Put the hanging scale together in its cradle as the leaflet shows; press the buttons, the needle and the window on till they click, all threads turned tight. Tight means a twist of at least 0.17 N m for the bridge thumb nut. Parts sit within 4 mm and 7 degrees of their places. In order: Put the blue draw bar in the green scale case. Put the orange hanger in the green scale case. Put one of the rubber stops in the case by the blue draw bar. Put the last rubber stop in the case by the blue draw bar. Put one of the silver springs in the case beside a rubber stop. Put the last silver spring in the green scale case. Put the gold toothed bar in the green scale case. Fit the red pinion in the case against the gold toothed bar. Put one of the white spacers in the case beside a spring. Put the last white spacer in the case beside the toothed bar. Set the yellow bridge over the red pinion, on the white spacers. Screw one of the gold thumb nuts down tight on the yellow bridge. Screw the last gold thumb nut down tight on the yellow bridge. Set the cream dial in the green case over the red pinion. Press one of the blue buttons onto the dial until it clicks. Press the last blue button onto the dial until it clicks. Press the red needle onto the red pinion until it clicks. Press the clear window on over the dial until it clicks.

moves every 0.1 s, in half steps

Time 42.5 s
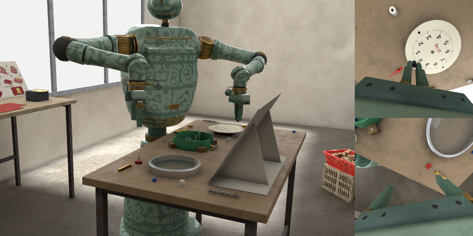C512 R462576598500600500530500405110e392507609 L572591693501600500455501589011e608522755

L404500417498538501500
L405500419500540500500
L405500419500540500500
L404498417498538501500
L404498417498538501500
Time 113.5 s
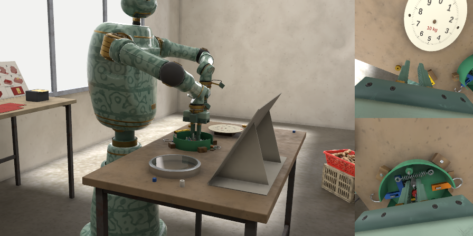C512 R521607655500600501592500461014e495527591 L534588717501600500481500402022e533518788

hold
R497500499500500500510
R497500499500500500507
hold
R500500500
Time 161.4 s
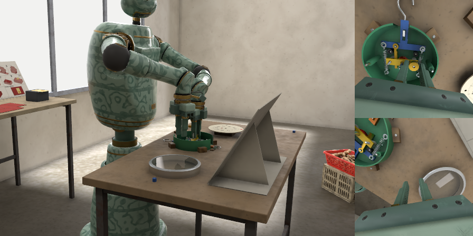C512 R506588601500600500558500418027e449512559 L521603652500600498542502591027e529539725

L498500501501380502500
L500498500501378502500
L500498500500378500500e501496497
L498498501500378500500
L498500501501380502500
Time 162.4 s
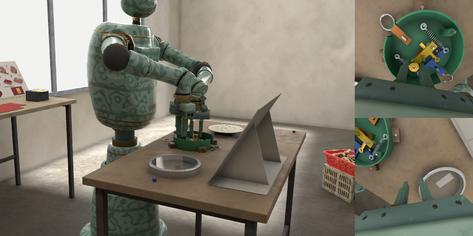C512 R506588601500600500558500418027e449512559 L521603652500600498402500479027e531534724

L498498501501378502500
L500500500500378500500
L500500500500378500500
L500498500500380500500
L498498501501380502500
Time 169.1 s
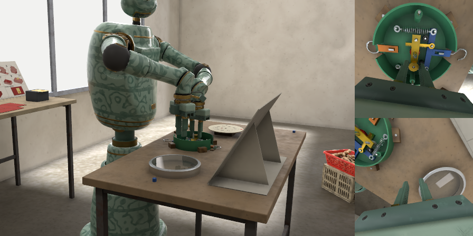C512 R506588601500600500558500418027e449512559 L521603652499600498410500543027e530536725

L500500500500378500500
L500500500500380500500
L498500501501380502500
L498498501501378502500
L500498500501380502500
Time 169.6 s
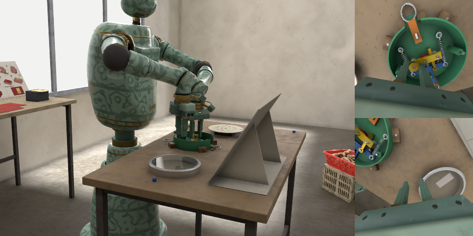C512 R506588601500600500558500418027e449512559 L521603652500600499421499438027e531533724

L500498500500380500500
L500498500500380500500
L498500501500378500500e502494499
L498500501500378500500
L498498501500380500500
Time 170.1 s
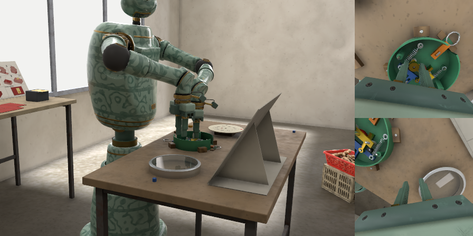C512 R506588601500600500558500418027e449512559 L521603652500600499509499400027e532530723

L500498500500414500500
L500500500500462500500
hold
hold
L499498503498502501491
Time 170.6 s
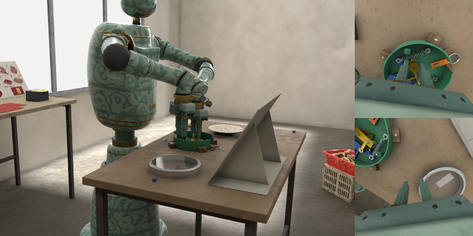C512 R506588601500600500558500418027e449512559 L521603652500600499555499417027e532529722

hold
L500500500500500500500
hold
L500500500500502500500
L500500500500536500492
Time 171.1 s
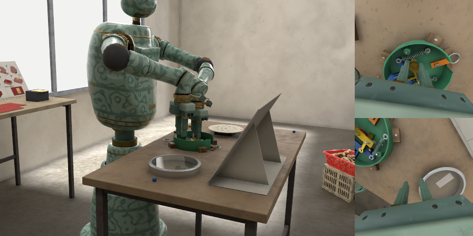C512 R506588601500600500558500418027e449512559 L521603652500600498555499417024e532529723

L500500500500582500500
L500500500500612500500
L500500500500620500500
L498500501499622498500
L498500501499622498500
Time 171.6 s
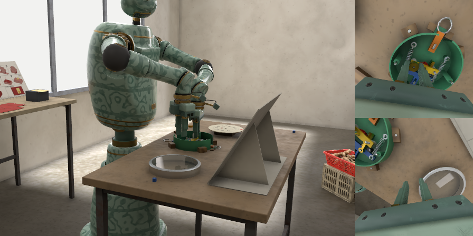C512 R506588601500600500558500418027e449512559 L521603652500600498465498407023e532532724

L498500501500620500500
L498500501500620500500
L498500501500622500500
L498500501500622500500
L498500501499622498500
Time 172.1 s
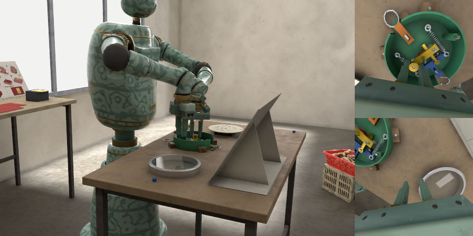C512 R506588601500600500558500418027e449512559 L521603652500600499401499490023e531535724

L500500500499620498500
L500500500500622500500
L500500500500622500500
L500500500499622498500
L500500500499620498500
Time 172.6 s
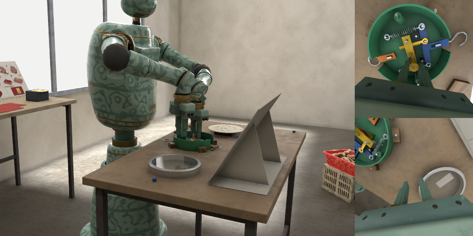C512 R506588601500600500558500418027e449512559 L521603652500600499447501585023e529538725

L500500500499620498500
L500500500499622498500
L500500500499622498500
L500500500498622501500
L500500500498620501500
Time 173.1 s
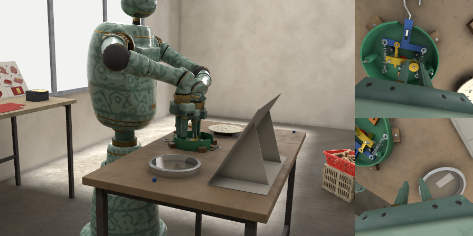C512 R506588601500600500558500418027e449512559 L521603653500600499552501585023e529540725

L500500500499620498500
L500500500499620498500
L499500498500622500500
L498500501500622500504
L498500501500620500500
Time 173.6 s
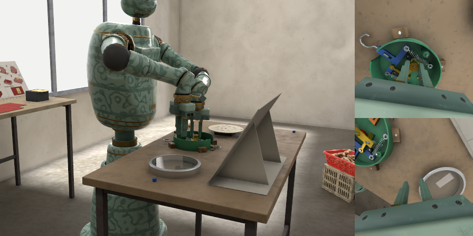C512 R506588601500600500558500418027e449512559 L521603652500600499600500492022e528542725

L498500501500586500500
L500500500500538500500
hold
hold
hold
hold
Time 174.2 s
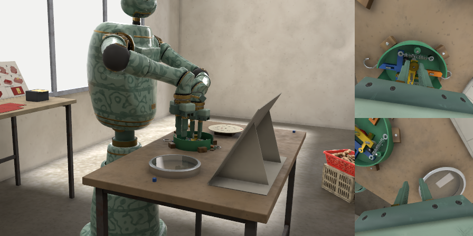C512 R506588601500600500558500418027e449512559 L521603652500600499589500455022e527542726

L498500501500500500510
L498500501500500500505
hold
hold
L500500500500486500500
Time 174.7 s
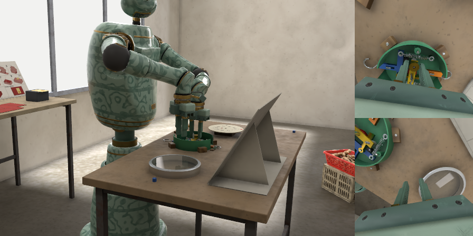C512 R506588601500600500558500418027e449512559 L521603653500600499589500455027e527543726

L500500500500442500500
L500498500500400500500
L500498500500382500500
L498500501500380500500
L498500501500380500500
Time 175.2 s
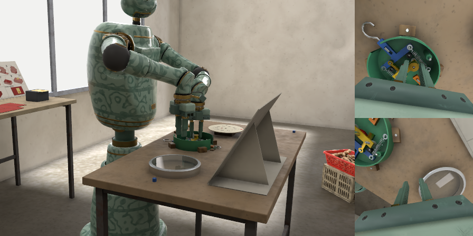C512 R506588601500600500558500418027e449512559 L521603652500600499594501535027e528541725

L500498500500378500500
L500498500500378500500
L500498500500380500500
L498500501498380501500
L498500501501378502500
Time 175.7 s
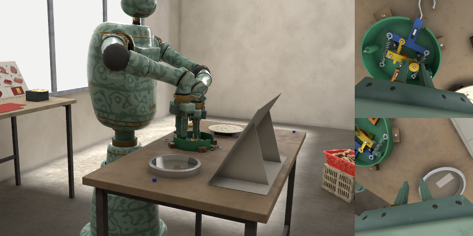C512 R506588601500600500558500418027e449512559 L521603652500600498510502599027e529539725

L501500502501380502500e502498499
L500498500500380500500
L498498501500380500500
L500498500501378502500
L498500501501378502500
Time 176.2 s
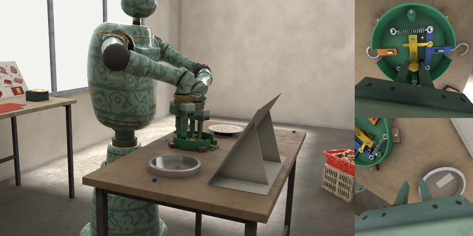C512 R506588601500600500558500418027e449512559 L521603652500600498416501554027e530537725

L500500500500378500500
L500498500500380500500
L498498501501380502500
L498500501501380502500
L500498500500378500500
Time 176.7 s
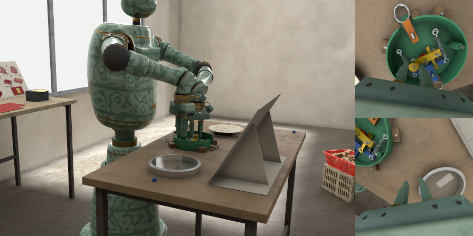C512 R506588601500600500558500418027e449512559 L521603652500600499414499449027e531534724

L500498500500378500500
L498500501500380500500e502494499
L500500500500380500500
L500500500501380502500
L500498500499378503500
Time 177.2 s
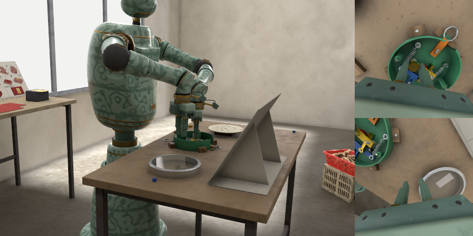C512 R506588601500600500558500418027e449512559 L521603652500600499508499400027e532531723

L498498501500394500500
L498498501500438500500
hold
hold
L501500502500500500489
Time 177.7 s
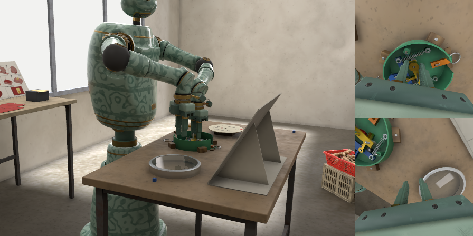C512 R506588601500600500558500418027e449512559 L521603652499600498555499416027e532529723

hold
hold
hold
L500498500500502500500
L500498500499528498500
L498500501499566498490
